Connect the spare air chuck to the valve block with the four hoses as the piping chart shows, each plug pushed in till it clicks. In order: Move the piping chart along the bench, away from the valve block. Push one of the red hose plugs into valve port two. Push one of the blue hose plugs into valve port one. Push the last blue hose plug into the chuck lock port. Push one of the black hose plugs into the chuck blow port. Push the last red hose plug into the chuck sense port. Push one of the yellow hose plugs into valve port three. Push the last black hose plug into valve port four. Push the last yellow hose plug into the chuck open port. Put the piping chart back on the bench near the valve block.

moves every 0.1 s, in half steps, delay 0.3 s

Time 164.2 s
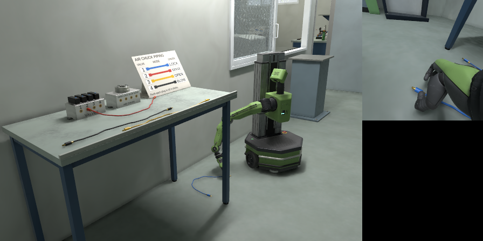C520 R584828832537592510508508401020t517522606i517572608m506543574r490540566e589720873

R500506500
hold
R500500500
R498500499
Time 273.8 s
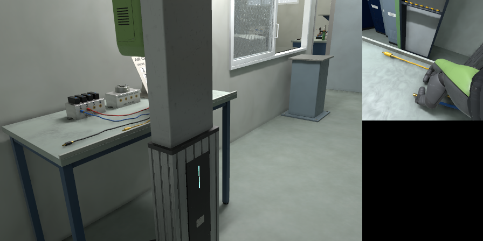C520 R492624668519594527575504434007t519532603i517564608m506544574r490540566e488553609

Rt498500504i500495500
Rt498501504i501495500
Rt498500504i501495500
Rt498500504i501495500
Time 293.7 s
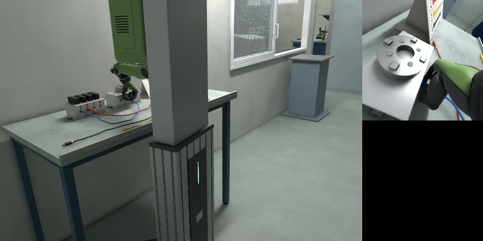C520 R413617675471595488567529569001t514535605i518558607m507545563r489543556e460560608

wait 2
Rt505520488i504480487
Rt503510495i502489495
Rt500499500i500499500
Rt501498500i500501500
Rt501497501i500502499
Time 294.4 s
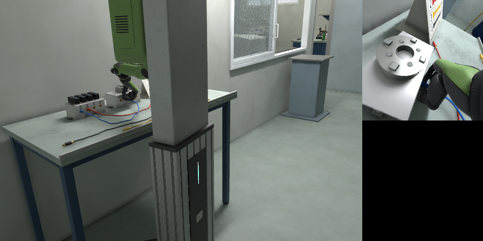C520 R413617675471595488567529569001t514535605i519558607m507545563r489543556e461560608

R498504500t501496500i500503499
Rt501495502i499505500m500499503r500499503
Rt502496500m500499507r501498506
R502498500t503499501m500498507r501498508
R508488498500502498500m500500506
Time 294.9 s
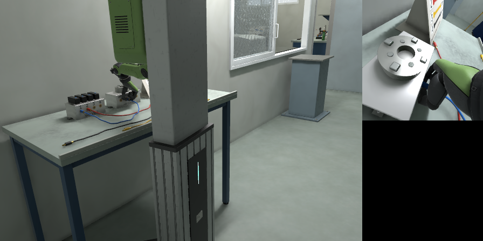C520 R412618675471595488567529569006t514532606i518561607m507545563r489543556e460560608

R517470494499506494500m500500504r500500504
R528464488501516496500m500501503
R539474480505526497500t500499499i500501500
R542490475506534499500t500497500i500503500r500500501
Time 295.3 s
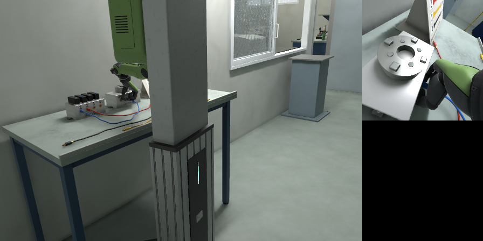C520 R413617675471595488567529568010t517529607i518565607m507543571r490540563e461560608

R540500475506536501500t500497500m500500501
R536508476507538503500
R535512474509538502500
R536510476509536502500
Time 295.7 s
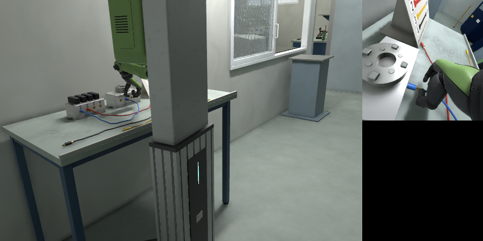C520 R419612672472596494576526559011t517528606i518565608m507544573r490540565e467563607

R536510476509536502500
R536512476509536502500
R535514474509536502500
R535512474511536502500
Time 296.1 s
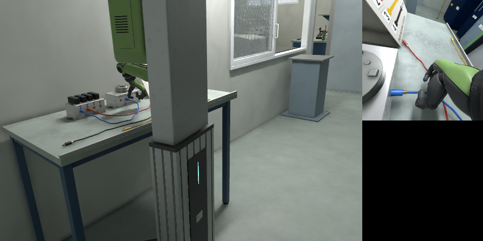C520 R427614667470595508590525536015t517526606i518568608m507544574r490540566e474566604

R533512474511536504500
R532510479511532502500
R527510482509528502500
R518506488504518501500
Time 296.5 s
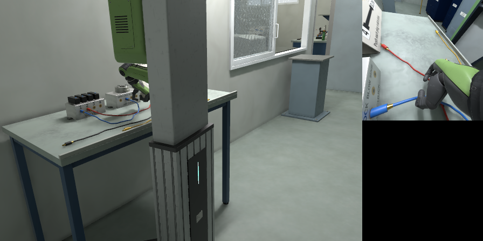C520 R435616663473594522596525513015t517526606i518568608m507544574r490540566e479569601

R507504494502508500500
hold
hold
hold
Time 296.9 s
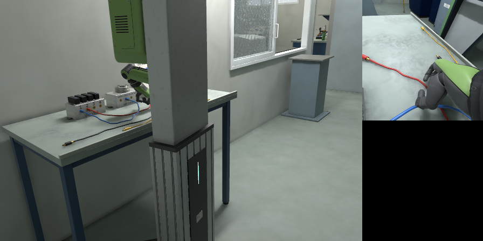C520 R440618659476591533596526497015t517526606i518568608m507544574r490540566e484571598

R498494498
R498480498e500482500
R500462500e500464500
R500450500e500452500
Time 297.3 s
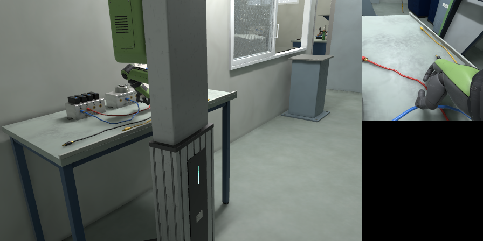C520 R441618659477591533596526495015t517526606i518568608m507544574r490540566e484571598

R502452500e500454500
R500460500e500456498
R500478500e500470498
hold
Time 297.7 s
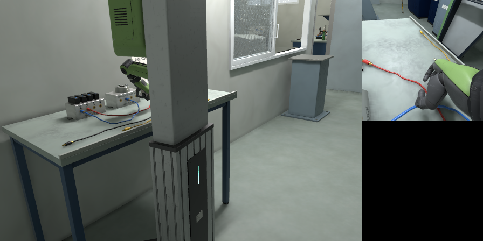C520 R440611659477591534596526495015t517526606i518568608m507544574r490540566e483565598

hold
hold
hold
R500498500
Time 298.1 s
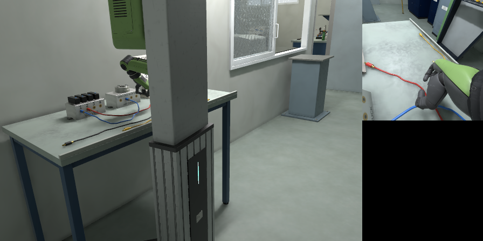C520 R441606659477591533596526495015t517526606i518568608m507544574r490540566e483559598

B502500494
B508500479
R502500500 B514500461
R500502502 B517499451
B515499453
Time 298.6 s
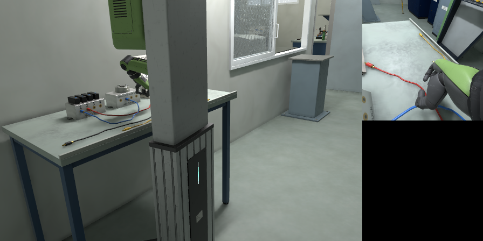C520 R441606659477591534596526495015t517526606i518568608m507544574r490540566e484559598

B511500468
hold
hold
hold
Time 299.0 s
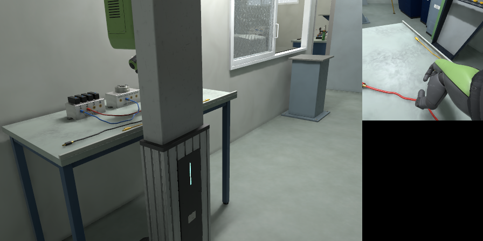C520 R455606666481591536595526483015t517526606i518568608m507544574r490540566e490559600

hold
hold
R518508480499508496500
R538514458497514491500
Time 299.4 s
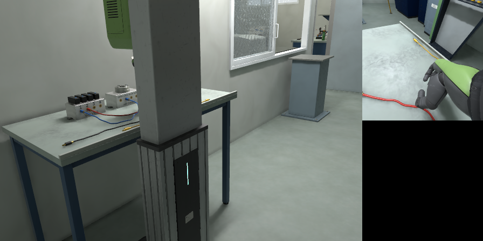C520 R457606667482591537595526481015t517526606i518568608m507544574r490540566e491559600

R557522436500520489500
R567528428505522490500
R566544431500522489500
R554552444493522488500
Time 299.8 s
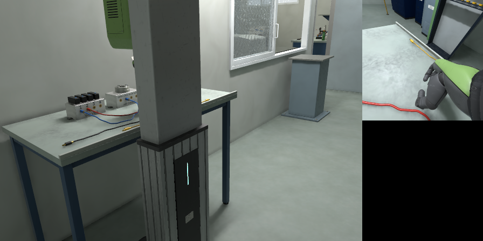C520 R461608663487592536594523477015t517526606i518568608m507544574r490540566e493560598

R530550467489520489500
R510538488488514492500
R497520499
hold
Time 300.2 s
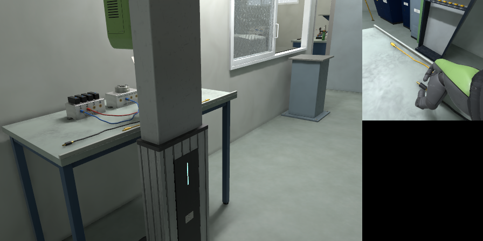C520 R474616650499593537591516462015t517526606i518568608m507544574r490540566e501562590

hold
hold
R499508498498500501500
R497516499
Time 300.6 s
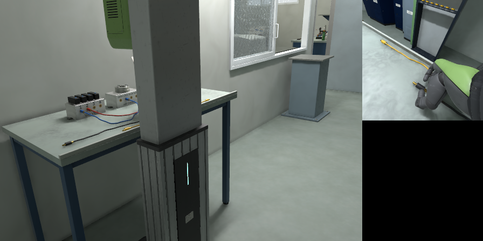C520 R476621648505595532589511456015t517526606i518568608m507544574r490540566e498563590

R497520499498500501500
R498518501
R500516500499500503500
R500514500
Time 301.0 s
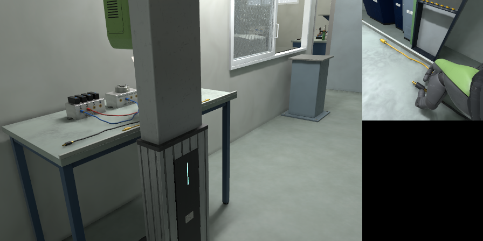C520 R476622648505595531589510456015t517526606i518568608m507544574r490540566e498563590

R499510498
hold
Rt501504500i500497501
Rt501505500i500496501
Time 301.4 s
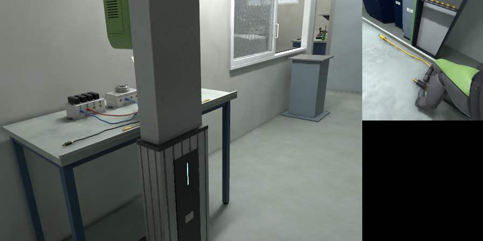C520 R475625648504595531589511456015t517526606i518568608m507544574r490540566e497563590

R498502501t500504500
Rt500503500i500496501
Ri500496501
Rt500502500i500496501
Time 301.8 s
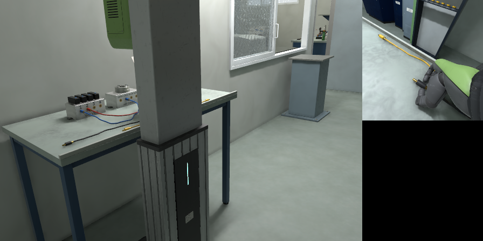C520 R476626647504595531589511456009t518529607i518564607m507544574r490540566e497563590

Rt500503500i500496501
Rt500500499i500499500
Rt501504498i501496498m500500498r500500498
Rt501508496i502493496m500500497r500500497
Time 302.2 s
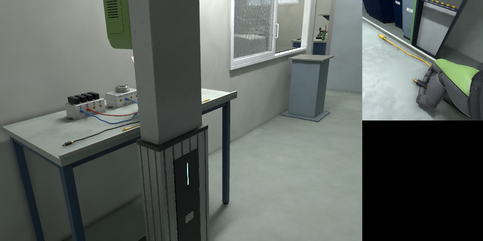C520 R476626647504595531589511456005t518532607i518560607m507544574r490540566e496563590

Rt501509495i502492495m500500497
R500494500t500508497i501492497m500500497r500500497
R500484500502500499500t500504499i500495499m500500497r500500497
R500474500501500497500t500503499i500496499m500500497
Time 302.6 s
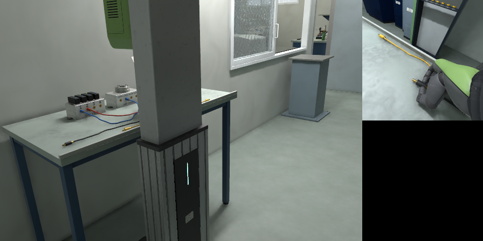C520 R475626648503595531589511456003t518533606i519558607m507544572r490540564e496563590

R500464500503500497500m500500497r500500497
R500456500510494503500m500500497
R502454499517490506500m500500497r500501497
R504470499513492506500
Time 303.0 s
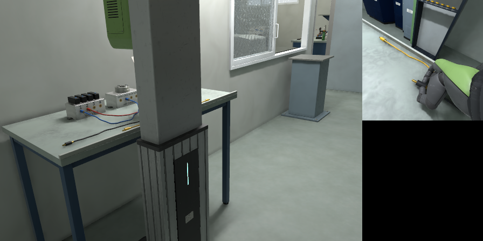C520 R475623648504595531589511456003t517534606i518559608m507544568r490540560e497563590

R502488499m500501497r500501498
hold
hold
Rt501503499i501495497r500502499
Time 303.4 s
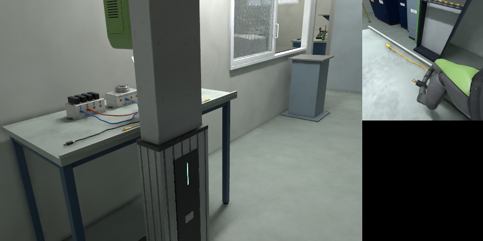C520 R475615648500592539591517461003t517534606i518559608m507544565r490541557e503562588

hold
hold
hold
hold
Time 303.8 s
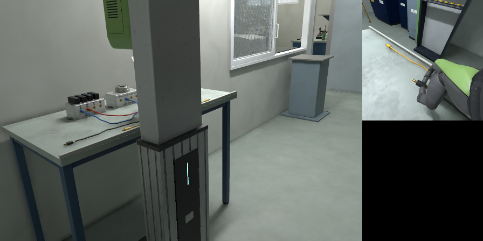C520 R475615648500592539591517461003t518533606i518559608m507545563r490543556e504562588

hold
R486498507497492503500
R470496518494484507500
R460494524492474507500
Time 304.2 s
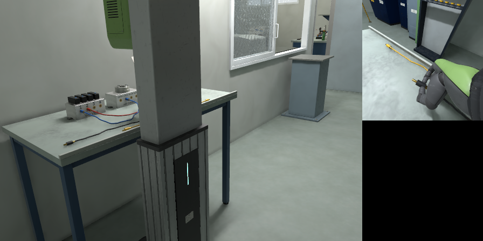C520 R475615648500592539591517461003t518533606i518558608m507545563r490544555e504562588

R458494524492468507500
R458496524492466507500
R458496524492466507500
R456496525492464507500
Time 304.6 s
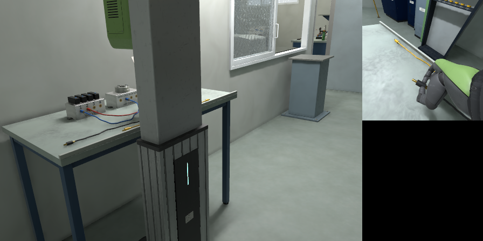C520 R469614651491593535594519473003t518533606i518558608m507545563r490544555e501562590

R456496525494464507500
R457496527494464507500
R458496524495464504500
R458496524495464504500
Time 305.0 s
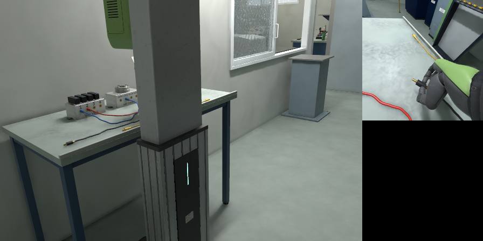C520 R460614656479594526597523496003t518533606i518558608m507545563r490544555e497562592

R458496524497464503500
R457494527500464504500
R458496524500464504500
R458496524499464503500
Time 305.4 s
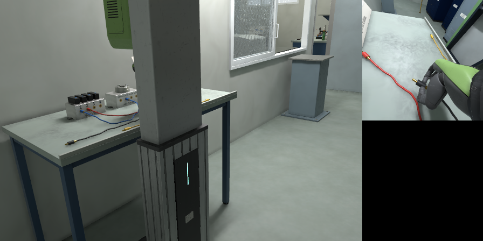C520 R451613661471594516595526520003t518533606i518558608m507545563r490544555e493562595

R458496524499464503500
R457498527501464502500
R457500527503464501500
R455506528503464501500
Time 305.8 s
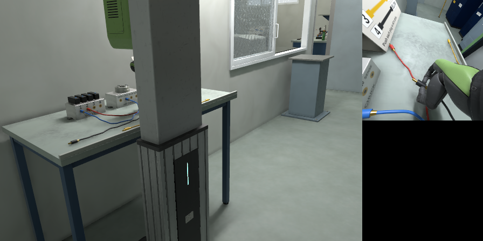C520 R442612666466594506586528543003t518533606i518558608m507545563r490544555e489561597

R455512529503466501500
R461520527503474503500i501495497
R470524524501484504500t500505498i501494497
R483518513t500506497i501493496
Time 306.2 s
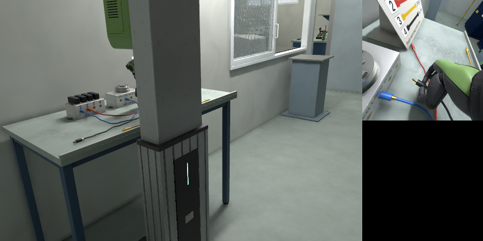C520 R433613671465593498571528564003t518533606i518558608m507545563r490544555e483560600

R495506504501498502500t501507497i502492496
Rt501506497i502493496
Rt501503499i501496498
Rt500503499
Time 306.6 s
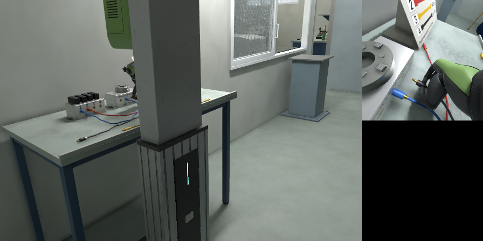C520 R427617675463593495564529571003t518533606i518558607m507545563r490544555e477558602

hold
hold
R500500500
hold
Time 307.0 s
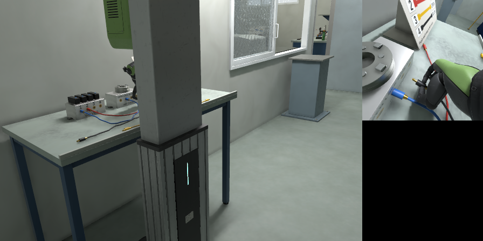C520 R428616675463593496564529571003t518533607i519558607m507545563r490544555e477558602

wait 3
R500500500500498500500
R501500497501494497500
R505500496500490496500
R507498495502486495500
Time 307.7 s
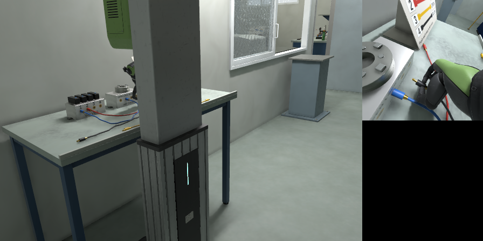C520 R428617675463593495564529571003t518533607i519558607m507545563r490544555e477558602

R509498495502484495500
R507498495502486495500
R505500496500490496500
hold
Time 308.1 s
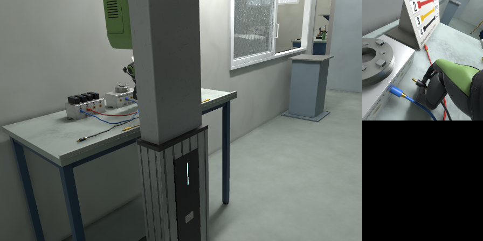C520 R429616674466594494559526576003t518533607i519558607m507545563r490544555e479559601

hold
hold
R506500493
R514500486501498497500
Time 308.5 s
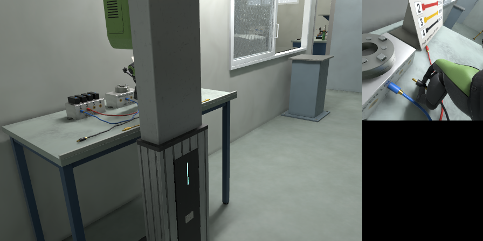C520 R430617674469595492555525580003t518533607i519558607m507545563r490544555e480559601

R518502485
R514502486
R508502493499500498500
hold
hold
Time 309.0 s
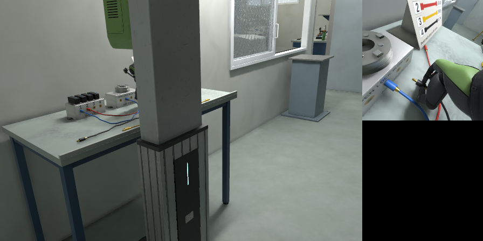C520 R432617672470595492555524580003t518533607i519558607m507545563r490544555e483560599

hold
hold
hold
hold
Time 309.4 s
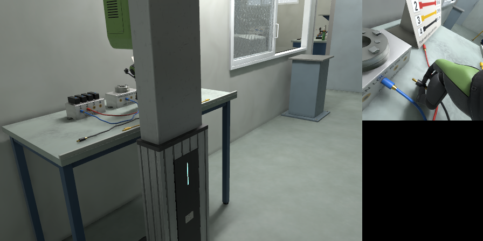C520 R433617671471595492555523580004t518533607i519558607m507545563r490544555e484560599

hold
hold
hold
hold
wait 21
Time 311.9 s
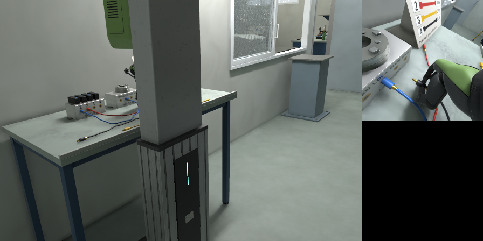C520 R433617671471595492555523580004t518533607i519558607m507545563r490544555e484560599

Rt501504498
R496498501
R488498509
R480498516499500503500
R477498519
R477498519498500501500
R477500519498500501500
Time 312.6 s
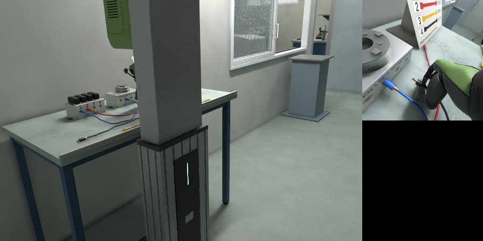C520 R432617672470595492555524580004t519533607i519558607m507545563r490544555e483560599

R479500518499500503500
R479500518499500503500
R480500516
R485500512498500501500
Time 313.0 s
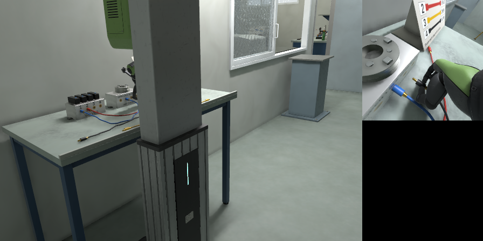C520 R427617676469595490554526580004t519533607i519558607m507545563r490544555e477558603

R490498508
R494498507
R494498507500500500500
R493500505
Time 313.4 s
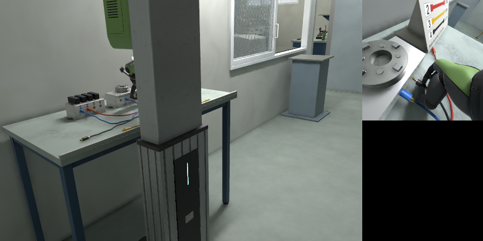C520 R424617679468594489554528580004t519533607i519558607m507545563r490544555e472555605

R493500505
R493500505500500500500
Ri501495497
R495498504t501506498i501494497
